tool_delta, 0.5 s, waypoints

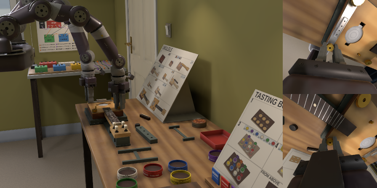R -119 478 1690, 0 100 0, -86 0 51, 22. L -285 472 1826, -1 100 -1, 51 0 -86, 22. Base. Camera 549, -1 24 97, 100 3 0

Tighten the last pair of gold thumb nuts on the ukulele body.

R500500500499500556478 L503499500500501559478 B500500500
